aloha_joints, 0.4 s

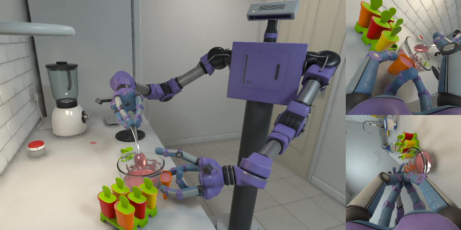R joints 19 50 91 -104 76 -26, 692 -383 196, 60 67 -43, -73 25 -64, 3, tips 0 -10 177, 10 2 178, 0 13 179, -10 2 178. L joints 44 -17 44 82 -72 116, 776 -184 62, 29 -92 -25, 7 -24 97, 65, tips 0 110 179, 36 0 180, 0 25 125, -35 1 179. Camera 1313 92 497, -85 -42 -32, -45 89 3
[0.762, -0.290, 0.761, 1.437, -1.251, 2.025, 0.33, 0.000, 0.110, 0.179, 0.036, 0.000, 0.180, 0.000, 0.025, 0.125, -0.035, 0.001, 0.179, 0.340, 0.875, 1.591, -1.811, 1.334, -0.454, 0.02, 0.000, -0.010, 0.177, 0.010, 0.002, 0.178, 0.000, 0.013, 0.179, -0.010, 0.002, 0.178]

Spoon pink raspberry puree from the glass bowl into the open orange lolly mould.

[0.762, -0.290, 0.761, 1.437, -1.251, 2.025, 0.33, 0.000, 0.110, 0.179, 0.035, -0.001, 0.179, 0.000, 0.025, 0.126, -0.034, 0.001, 0.178, 0.266, 0.797, 1.529, -1.776, 1.254, -0.566, 0.00, 0.000, 0.003, 0.169, -0.022, 0.003, 0.154, -0.002, -0.010, 0.164, 0.021, 0.008, 0.155]
